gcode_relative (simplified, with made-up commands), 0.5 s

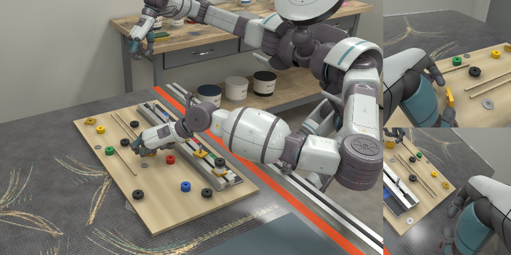R 636 -409 180, 1 -1 -100, 94 33 0, 10, tips 24 37 133, 26 79 135, 9 55 92. L 813 14 36, -6 -51 -86, -99 17 -3, 30, tips 23 -23 136, 24 -93 138, 9 -55 92. Base. Camera 1296 1041 806, -45 -73 -52, -85 52 1

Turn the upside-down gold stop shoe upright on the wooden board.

T1 G91 G1 X0.0 Y0.0 Z0.0 A0.0 B0.0 C0.0 S9.3
T2 G91 G1 X0.3 Y1.3 Z0.7 A43.3 B-7.6 C-3.5 S19.4
T2 M100 (thumb) 0.9 -4.8 -1.0
T2 M100 (index) 1.4 5.2 -1.6
T2 M100 (middle) 0.0 -0.6 -5.5
